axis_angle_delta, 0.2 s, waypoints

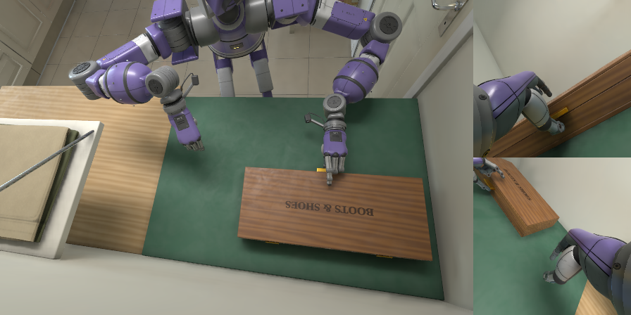R 470 -167 132, 0 0 -100, 98 18 0, 17, tips 15 24 125, 15 69 126, 7 43 74, -10 40 66. L 637 206 67, 76 -20 -61, -59 16 -79, 44, tips 15 -7 124, 15 -87 125, 6 -44 74, -10 -40 66. Base. Camera 828 30 838, -37 -11 -92, 13 98 -17

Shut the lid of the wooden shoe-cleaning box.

right gripper: 1.7; thumb: 0.0 0.0 0.0; index: 0.0 0.0 0.0; middle: 0.0 0.0 0.0; ring: 0.0 0.0 -0.1
left position: -2.0 0.5 0.3; gripper: 4.4; thumb: 0.0 0.0 0.0; index: 0.0 0.0 0.0; middle: 0.0 0.0 -0.1; ring: 0.0 0.0 -0.1
base: 0.0 0.0 0.0
